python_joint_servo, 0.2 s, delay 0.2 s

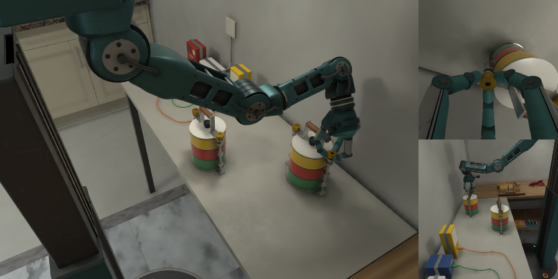R joints 1 47 53 -41 -101 -92, 608 -75 181, 0 0 -100, 11 99 0, 23, tips 0 -21 152, 17 10 151, -17 10 152. Torso joints 836. Base. Camera 8 -565 860, 30 69 -66, 90 -43 -4
arm.servo_j([0.010, 0.813, 0.933, -0.711, -1.769, -1.614])
arm.gripper.move(0.023)
arm.move_thumb(0.000, -0.021, 0.152)
arm.move_index(0.017, 0.010, 0.151)
arm.move_middle(-0.017, 0.010, 0.152)
torso.move(0.836)
base.move(0.000, 0.000, 0.000)

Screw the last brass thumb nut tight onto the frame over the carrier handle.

arm.servo_j([0.014, 0.874, 0.809, -0.693, -1.842, -1.419])
arm.gripper.move(0.027)
arm.move_thumb(0.000, -0.022, 0.152)
arm.move_index(0.018, 0.010, 0.151)
arm.move_middle(-0.018, 0.011, 0.152)
